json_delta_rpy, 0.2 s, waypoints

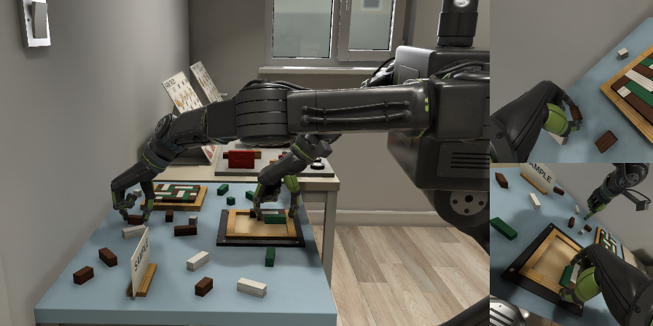R 349 -27 31, 0 0 -100, 100 10 0, 37, tips 15 11 124, 15 83 126, 6 43 72, -10 41 63, -22 40 57. L 663 6 21, 0 0 -100, -100 4 0, 17, tips 15 -23 125, 15 -67 126, 6 -44 75, -10 -40 66, -22 -39 59. Base. Camera 318 912 419, 10 -95 -28, -99 -11 1

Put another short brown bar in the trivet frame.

{"right": {"position": {"x": -0.4, "y": -0.6, "z": -0.2}, "rotation": {"roll": -0.3, "pitch": 0.2, "yaw": 0.6}, "thumb": {"thumb_x": 0.1, "thumb_y": -0.6, "thumb_z": 0.0}, "index": {"index_x": 0.0, "index_y": 0.5, "index_z": 0.0}, "middle": {"middle_x": 0.0, "middle_y": 0.2, "middle_z": 1.9}, "ring": {"ring_x": 0.0, "ring_y": -0.4, "ring_z": 2.5}, "little": {"little_x": 0.2, "little_y": -0.1, "little_z": 1.7}}, "left": {"position": {"x": -0.1, "y": -0.1, "z": -0.3}, "rotation": {"roll": 0.0, "pitch": 0.0, "yaw": 0.5}, "grip": 0.02, "thumb": {"thumb_x": 0.0, "thumb_y": -9.5, "thumb_z": -2.6}, "index": {"index_x": 0.5, "index_y": 9.0, "index_z": -3.6}, "middle": {"middle_x": 0.0, "middle_y": 0.0, "middle_z": -3.0}, "ring": {"ring_x": 0.0, "ring_y": 0.0, "ring_z": -2.6}, "little": {"little_x": 1.0, "little_y": 0.0, "little_z": -2.0}}, "base": {"forward": -0.1, "left": 0.5, "turn_left": 0.0}}
